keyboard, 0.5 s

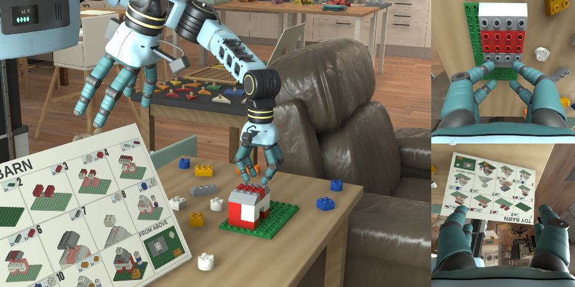R -155 246 978, -35 92 17, -43 0 -90, 112, tips 19 -66 131, 19 66 131, -19 66 131, -19 -66 131. L 106 526 1414, 0 100 0, -90 0 44, 27, tips 19 22 132, 19 -21 132, -19 -20 131, -19 20 131. Base. Camera 626, 0 30 95, 100 -1 0

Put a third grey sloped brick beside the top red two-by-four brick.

R> a1 L> a51 r16 w54 q16 z55 thumb 0 26 -1 index 0 -25 -1 middle 0 -29 0 ring 0 29 0
